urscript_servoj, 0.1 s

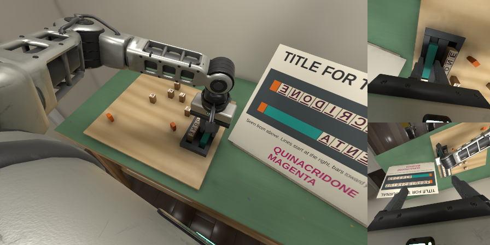R joints 142 0 -112 64 -35 98 -123, 402 28 463, 0 0 -100, 0 100 0, 110. L joints 72 38 -93 106 72 -81 75, 401 131 47, 0 0 -100, -9 100 0, 28. Torso joints 431. Base. Head 32 53. Camera 103 39 495, 51 31 -80, 52 -85 0
servoj([2.4756, 0.0000, -1.9505, 1.1115, -0.6182, 1.7143, -2.1421]) # right
rq_move(0) # right
servoj([1.2551, 0.6646, -1.6154, 1.8508, 1.2578, -1.4130, 1.3120]) # left
rq_move(190) # left
set_torso([0.431])
set_base([0.000, 0.000, 0.0000])
set_head([0.5501, 0.9316])

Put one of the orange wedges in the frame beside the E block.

servoj([1.2857, 0.6781, -1.5903, 1.8822, 1.2922, -1.4517, 1.3181]) # left
set_head([0.5498, 0.9304])
